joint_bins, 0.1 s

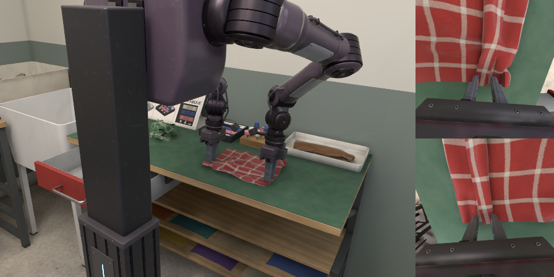R joints 73 23 -116 77 -59 -3 53, 441 -132 837, -11 0 -99, 99 4 -11, 25. L joints 73 21 -117 78 -58 -4 60, 434 112 837, -10 0 -99, -99 -4 10, 25. Torso joints 876. Base. Camera -536 -554 1404, 76 53 -38, 58 -81 2

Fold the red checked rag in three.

128 128 128 128 128 128 128 50 128 128 128 128 128 128 128 50 128 128 128 128
